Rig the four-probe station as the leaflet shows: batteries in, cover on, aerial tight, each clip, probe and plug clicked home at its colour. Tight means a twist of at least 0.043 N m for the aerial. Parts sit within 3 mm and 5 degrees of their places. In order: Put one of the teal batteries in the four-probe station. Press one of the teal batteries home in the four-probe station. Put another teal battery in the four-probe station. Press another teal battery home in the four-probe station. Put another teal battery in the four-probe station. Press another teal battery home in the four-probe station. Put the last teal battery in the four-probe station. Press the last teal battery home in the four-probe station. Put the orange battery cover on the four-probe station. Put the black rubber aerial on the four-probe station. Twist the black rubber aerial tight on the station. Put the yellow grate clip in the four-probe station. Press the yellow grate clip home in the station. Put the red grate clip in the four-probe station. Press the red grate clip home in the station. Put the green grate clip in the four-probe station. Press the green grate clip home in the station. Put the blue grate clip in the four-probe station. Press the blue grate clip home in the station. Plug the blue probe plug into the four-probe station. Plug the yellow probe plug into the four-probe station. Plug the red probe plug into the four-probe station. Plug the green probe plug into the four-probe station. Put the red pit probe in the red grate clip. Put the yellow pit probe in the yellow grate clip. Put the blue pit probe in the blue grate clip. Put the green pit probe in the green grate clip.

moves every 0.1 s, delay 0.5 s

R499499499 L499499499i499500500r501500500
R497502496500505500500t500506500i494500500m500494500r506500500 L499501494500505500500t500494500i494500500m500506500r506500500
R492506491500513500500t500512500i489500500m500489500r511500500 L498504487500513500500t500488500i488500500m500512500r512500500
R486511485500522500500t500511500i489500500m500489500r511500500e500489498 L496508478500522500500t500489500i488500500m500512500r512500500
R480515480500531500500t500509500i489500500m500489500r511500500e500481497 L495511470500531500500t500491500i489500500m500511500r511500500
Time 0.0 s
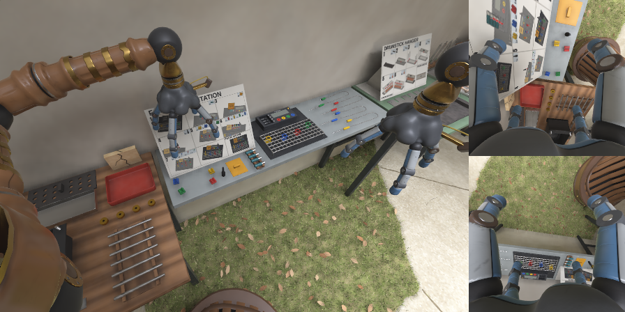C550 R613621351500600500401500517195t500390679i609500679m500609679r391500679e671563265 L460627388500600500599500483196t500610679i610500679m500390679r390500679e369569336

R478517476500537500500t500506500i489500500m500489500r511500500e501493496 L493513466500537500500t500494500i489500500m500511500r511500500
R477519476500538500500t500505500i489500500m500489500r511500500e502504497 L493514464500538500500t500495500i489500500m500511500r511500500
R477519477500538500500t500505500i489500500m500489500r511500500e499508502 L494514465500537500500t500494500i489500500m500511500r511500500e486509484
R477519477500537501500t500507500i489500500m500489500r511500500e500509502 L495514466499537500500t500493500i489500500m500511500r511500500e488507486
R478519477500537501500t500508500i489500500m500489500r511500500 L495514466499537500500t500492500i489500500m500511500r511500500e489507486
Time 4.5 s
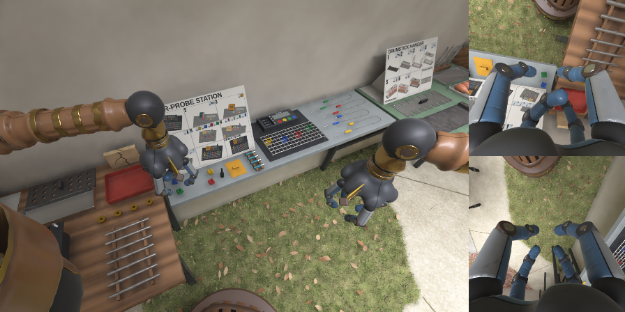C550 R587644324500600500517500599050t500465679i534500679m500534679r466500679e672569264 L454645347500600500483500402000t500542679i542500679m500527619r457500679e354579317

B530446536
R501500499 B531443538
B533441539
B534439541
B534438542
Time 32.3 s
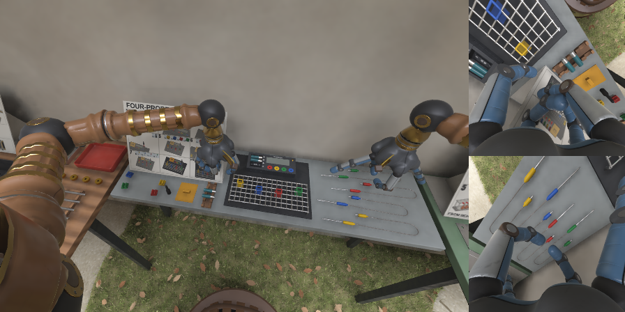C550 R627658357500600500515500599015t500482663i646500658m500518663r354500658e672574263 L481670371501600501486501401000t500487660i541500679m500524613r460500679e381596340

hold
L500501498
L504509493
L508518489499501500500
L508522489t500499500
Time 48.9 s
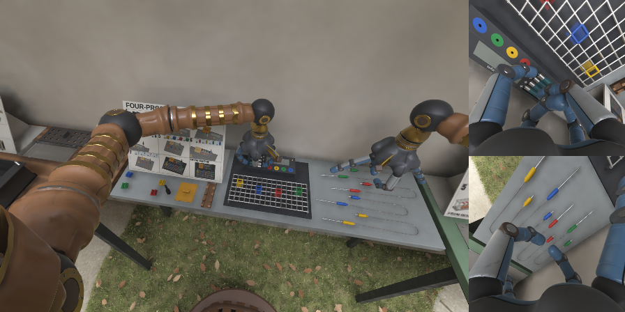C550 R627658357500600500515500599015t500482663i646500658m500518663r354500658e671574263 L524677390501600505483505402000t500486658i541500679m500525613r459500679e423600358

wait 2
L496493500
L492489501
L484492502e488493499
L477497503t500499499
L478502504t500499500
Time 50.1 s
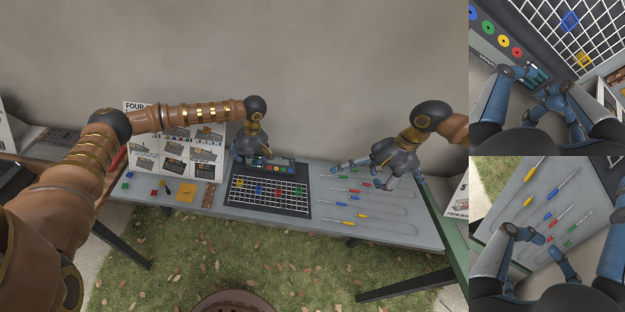C550 R627658357500600500515500599015t500482663i646500658m500518663r354500658e671574263 L516675392501600505483505402000t500486657i540500679m500525613r460500679e416599357

Li504499503
Li505499503
hold
Li505499503
L498503499t500517512i486500501m500487535r515500500
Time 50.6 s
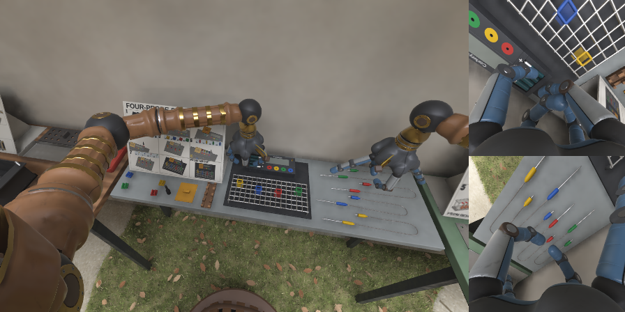C550 R627658357500600500515500599015t500482663i646500658m500518663r354500658e671575263 L515679392501600505483505402000t500488660i538500677m500524613r460500679e415601356

L498495498t500541521i488500501m500448565r511500500
L498487496t500533518i487500501e502491504
L499481488t500522509i495500500m500462536e500489504
L500478477t500509502i501500500m500480510e498491502
L500477463t500504500e496495500
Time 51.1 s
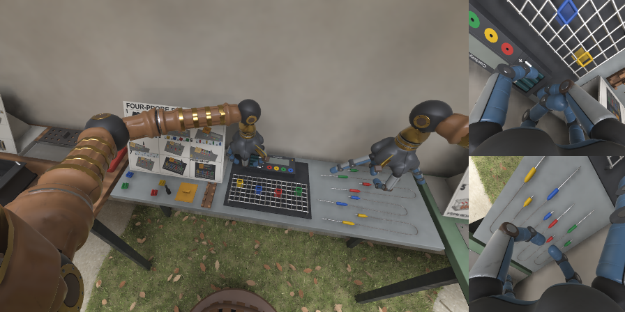C550 R627658357500600500515500599015t500482663i646500658m500518663r354500658e671575264 L515679392502600505483505402000t500490660i537500678m500524618r462500679e414601356

L498477453499500500500t500503500e494496499
L484479456498500501500i502500500e483496496
L466482467497500501500e469496490
L450490487e455498482
L439497503e448496476
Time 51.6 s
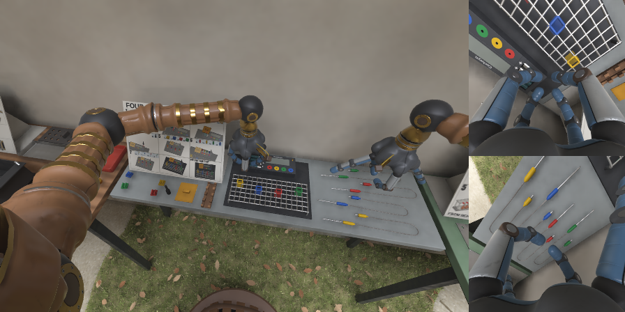C550 R627658357500600500515500599015t500482663i646500658m500518663r354500658e671574263 L515669382501600506483506402035t500528678i527500679m500473678r471500679e412597356

L434500510498500501500e448494473
L435500510498500501500e451496470
L437504505498500501500e453497467
L438510499e455500463
L443518492499500501500e461505462
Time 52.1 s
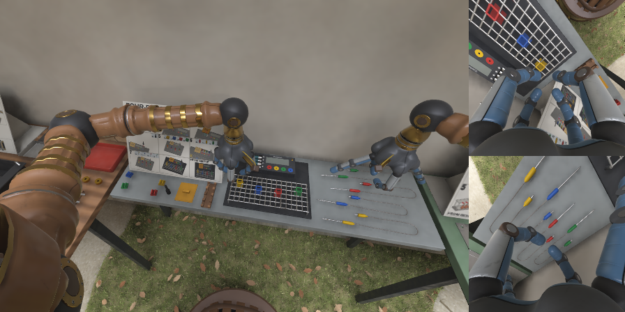C550 R627658357500600500515500599015t500482663i646500658m500518663r354500658e671574263 L495662370501600504483504402039t500529679i529500679m500471678r471500679e392595348

L450522486e467506463
L463520485499500500500
L475514489
R500500499 L487507494499500501500
hold
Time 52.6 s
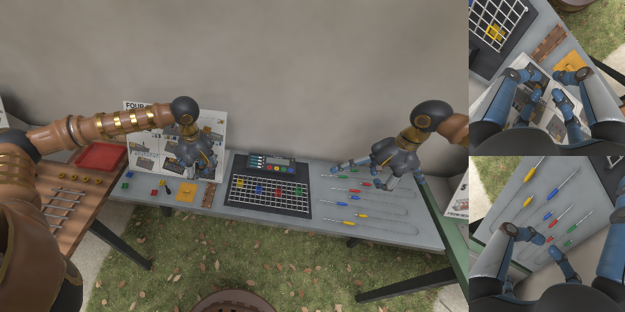C550 R627658357500600500515500599015t500482663i646500658m500518663r354500658e671574263 L462667371500600501483501402039t500529679i529500679m500471678r471500679e366594328

hold
hold
hold
hold
L503509493
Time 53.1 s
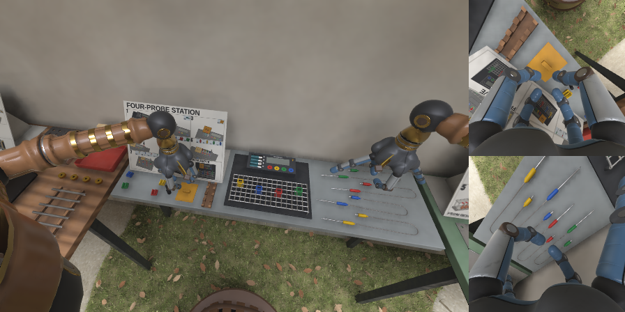C550 R627658357500600500515500599015t500482663i646500658m500518663r354500658e672574264 L450673367500600500482500402039t500529679i529500679m500471678r471500679e358597318

L507519488
L508523488
L506522491
L502518495
L500512498e502505500
L500506499e501501501
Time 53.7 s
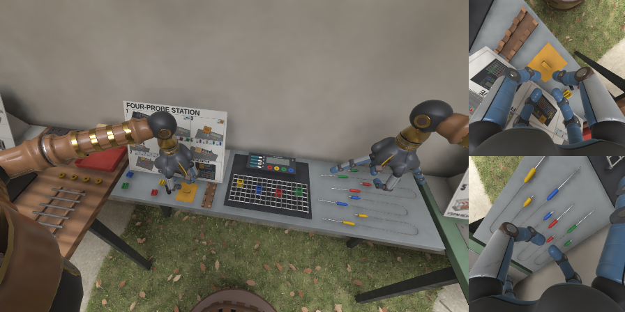C550 R627658357500600500515500599015t500482663i646500658m500518663r354500658e672574264 L451676365500600500483500402039t500529679i529500679m500471678r471500679e359599317

Le501501501
hold
L499501499
Lt500497500i497500500m500502500r503500500
Lt500495500i495500500m500504500r505500500
